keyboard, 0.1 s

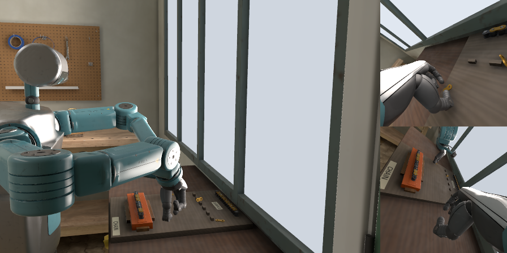R -41 355 840, 0 100 0, 37 0 93, 12, tips 18 28 106, 17 66 108, 6 43 74. L -76 425 1236, 1 100 3, -28 3 -96, 11, tips 18 -28 107, 18 -66 108, 6 -43 74. Base. Camera 445, 0 13 99, 100 -1 0

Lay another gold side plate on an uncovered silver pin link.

L> f3
